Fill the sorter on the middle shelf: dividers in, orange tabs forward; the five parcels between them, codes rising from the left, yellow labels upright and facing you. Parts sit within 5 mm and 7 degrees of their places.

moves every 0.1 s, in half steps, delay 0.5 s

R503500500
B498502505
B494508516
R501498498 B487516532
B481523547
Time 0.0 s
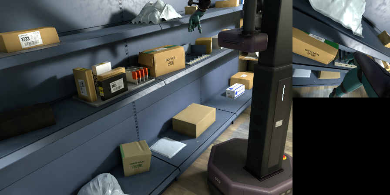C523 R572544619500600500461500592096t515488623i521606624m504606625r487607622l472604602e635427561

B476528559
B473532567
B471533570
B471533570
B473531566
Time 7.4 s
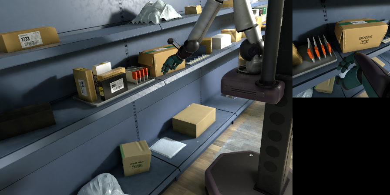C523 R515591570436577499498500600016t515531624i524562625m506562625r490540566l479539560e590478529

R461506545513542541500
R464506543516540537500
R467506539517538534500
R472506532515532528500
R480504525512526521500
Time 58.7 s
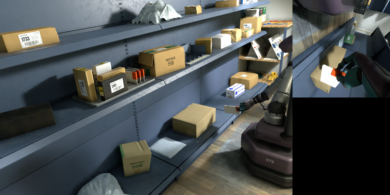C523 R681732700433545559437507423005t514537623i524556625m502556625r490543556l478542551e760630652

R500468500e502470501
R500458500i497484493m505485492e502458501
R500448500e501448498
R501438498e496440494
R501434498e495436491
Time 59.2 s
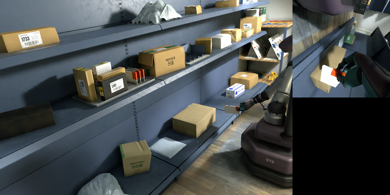C523 R681730700433545559437507423005t513537623i524557625m500556625r490543556l478542551e759629652

R501436498m497482490e496438494
R500440500e498442499
R500440500e500442500
R500440500e500442500
R500442500e502444501
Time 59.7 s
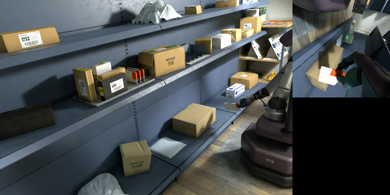C523 R681720700433545559437507423005t514537623i525555625m508557626r490543556l478542551e759618652

R500442500e502444501
R500442500t505531485i496486494e500444500
R500444500e500444500
R498446499e500446500
R498448499e502448501
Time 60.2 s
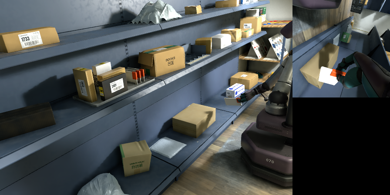C523 R681708700433545559437507423004t513537623i525555625m508557626r490543556l478542551e759606651

R499448497e502448501
R501444498e500446500
R501442498e501444498
R500444500e500444500
R500444500t506531485i496485493m497481489e500446500
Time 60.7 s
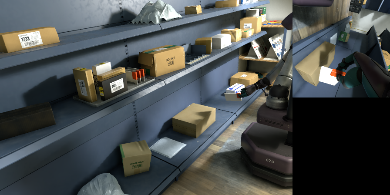C523 R681697700433545559437507423005t514537623i525555625m508557626r490543556l478542551e759595651

R500446500e500446500
R500446500e500446500
R500446500e500446500
R500446500m500483490e500446500
R500446500e502448501
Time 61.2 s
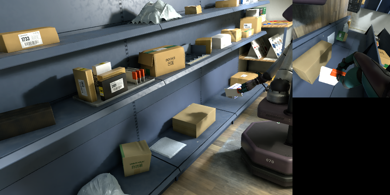C523 R681686700433545559437507423005t514537623i525556625m507557626r490543556l478542551e759584651

R501446498e502448501
R501448498e504448502
R499452497e504452506
R498460499e507460509
R498470499e506470507
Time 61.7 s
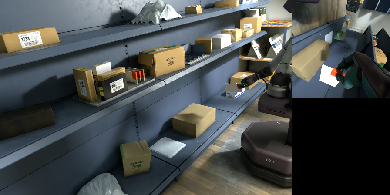C523 R681675700433545559437507423005t515536624i524556625m504556625r490543556l478542551e759574651

hold
hold
hold
hold
R500496500i496483492
